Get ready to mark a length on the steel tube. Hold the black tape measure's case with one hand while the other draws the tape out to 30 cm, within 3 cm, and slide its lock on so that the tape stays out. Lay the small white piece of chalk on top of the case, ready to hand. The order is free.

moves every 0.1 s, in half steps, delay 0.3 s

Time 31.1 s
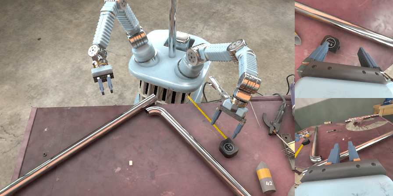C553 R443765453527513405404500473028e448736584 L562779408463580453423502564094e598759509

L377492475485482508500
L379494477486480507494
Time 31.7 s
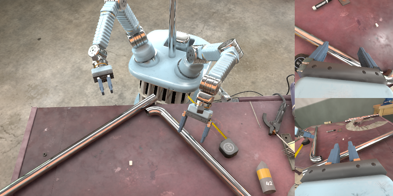C553 R443765453527513405404500473028e448735584 L528778400468571437413503548088e584756504

L377506475485480508500
L379508477486480507490
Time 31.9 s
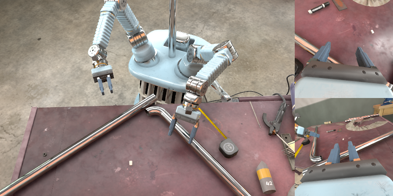C553 R443765453527513405404500473028e448735584 L516779398470567432410504543078e577757502

L379508477485480506500
L383510478485482506491
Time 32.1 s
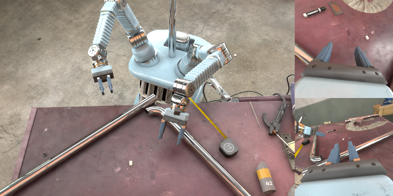C553 R443765453527513405404500473028e448735584 L505779396473563427407503537067e568758499

L390510478485482506500
L405508483488484505496
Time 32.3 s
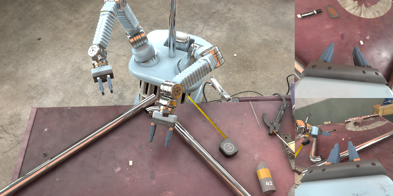C553 R443765453527513405404500473028e448735584 L493780393476559423405502531057e558761496

L429504488491488505500
L457502492493492502500
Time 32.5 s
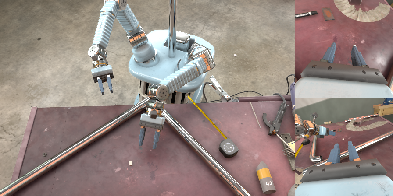C553 R443765453527513405404500473028e448735584 L482782391480555419403501525048e547765494

hold
L494498500
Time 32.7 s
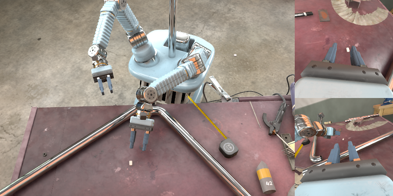C553 R443765453527513405404500473028e448735584 L472783389483552416402500520044e538769494

L502496501499500502500
L502496501
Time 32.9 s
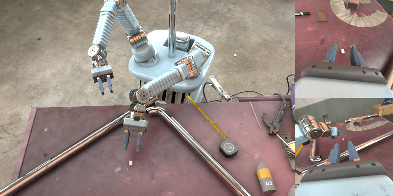C553 R443765453527513405404500473028e448735584 L469783389484551415402500518044e534771494

hold
hold
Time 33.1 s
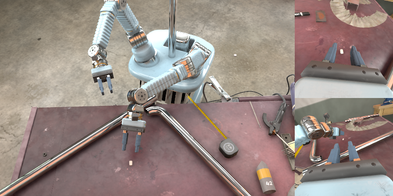C553 R443765453527513405404500473028e448735584 L470783389485550415402500518044e534771494

hold
hold
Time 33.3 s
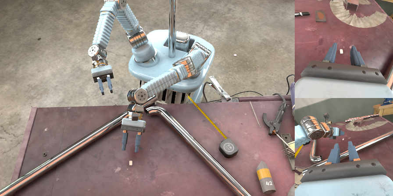C553 R443765453527513405404500473028e448735584 L470783388484550415402500518044e534771494

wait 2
L502512494500498500497
L502528488500496500491
L500546482500494500500
L498552477500494500500
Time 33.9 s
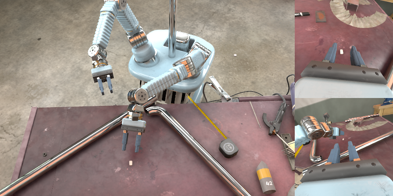C553 R443765453527513405404500473028e448735584 L470783388484550415402500518044e534771494

L498546480
L499536483500496500500
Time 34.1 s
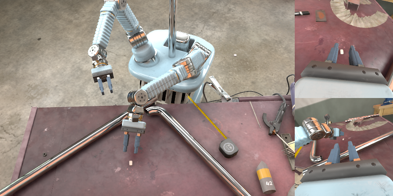C553 R443765453527513405404500473028e448735584 L470787387486550415401500517035e533774493

L500526487
L501522490
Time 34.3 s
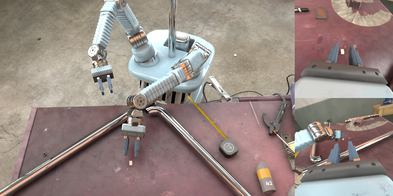C553 R443765453527513405404500473028e448735584 L469792384487550415401500515035e531777492

L502514494
hold
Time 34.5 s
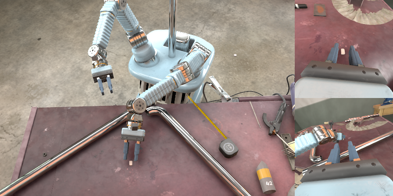C553 R443765453527513405404500473028e448735584 L469795383488550414401500514035e529779491

hold
L500496503500500500475
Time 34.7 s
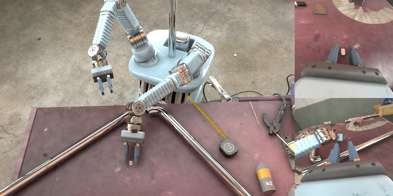C553 R443765453527513405404500473028e448735584 L469798382488550414401500513035e529780491

hold
hold
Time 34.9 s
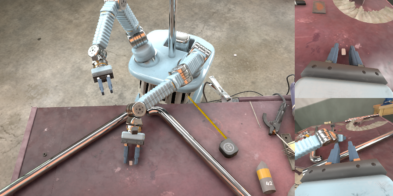C553 R443765453527513405404500473028e448735584 L469798381488550414401500513035e529781491

hold
hold
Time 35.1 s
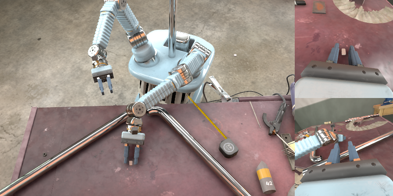C553 R443765453527513405404500473028e448735584 L469798381489550414401500513018e529781491

L503496503499500502497
L503496503499500502497
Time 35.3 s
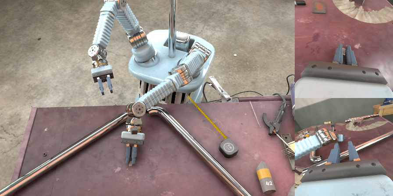C553 R443765453527513405404500473028e448735584 L469798382489550414401500513013e529781491

L503496503500500500497
L500498503500502500497
L500498503500502500497
